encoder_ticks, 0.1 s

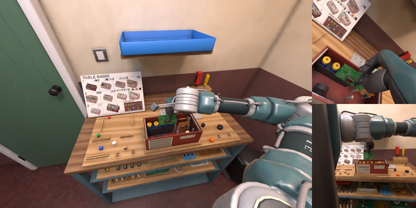R joints 91 87 -90 137 49 -80 74, 440 -311 221, 9 -7 -99, 93 -35 11, 0, tips 15 41 123, 23 51 125, 7 50 125, -10 43 56, -22 42 51. Torso joints 718. Base. Head -31 40. Camera 125 -49 630, 66 -39 -64, -51 -86 0
3086,3034,1028,3607,2608,1142,2889,0,15,41,123,23,51,125,7,50,125,-10,43,56,-22,42,51,718,0,0,2048,1701,2501

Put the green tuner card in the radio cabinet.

3076,3160,1041,3607,2636,1217,2785,0,21,81,98,18,30,113,3,28,110,-10,43,56,-21,41,52,719,0,0,2048,1701,2501
